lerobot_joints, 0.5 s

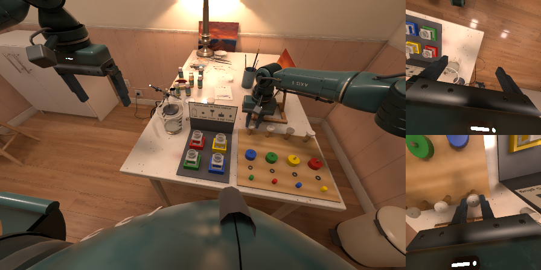R joints 92 16 -109 61 -79 75 -136, 580 -116 65, 0 0 -100, 2 100 0, 28. L joints 112 68 -90 112 106 -106 46, 390 314 270, 0 0 -100, 0 100 0, 110. Torso joints 296. Base. Camera 107 13 492, 66 11 -74, 16 -99 0
{"right_j1.pos": 92.2, "right_j2.pos": 16.4, "right_j3.pos": -108.8, "right_j4.pos": 60.9, "right_j5.pos": -79.1, "right_j6.pos": 75.4, "right_j7.pos": -136.3, "right_grip.pos": 26, "left_j1.pos": 111.7, "left_j2.pos": 67.6, "left_j3.pos": -89.6, "left_j4.pos": 111.5, "left_j5.pos": 105.7, "left_j6.pos": -105.8, "left_j7.pos": 46.2, "left_grip.pos": 100, "t1.pos": 295.7, "forward.pos": 0.0, "left.pos": 0.0, "turn_left.pos": 0.0}

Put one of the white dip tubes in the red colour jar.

{"right_j1.pos": 96.7, "right_j2.pos": 17.7, "right_j3.pos": -107.0, "right_j4.pos": 63.7, "right_j5.pos": -77.5, "right_j6.pos": 79.7, "right_j7.pos": -135.1, "right_grip.pos": 22, "left_j1.pos": 111.7, "left_j2.pos": 67.6, "left_j3.pos": -89.6, "left_j4.pos": 111.6, "left_j5.pos": 105.7, "left_j6.pos": -105.8, "left_j7.pos": 46.2, "left_grip.pos": 100, "t1.pos": 295.7, "forward.pos": 0.0, "left.pos": -0.1, "turn_left.pos": 0.0}
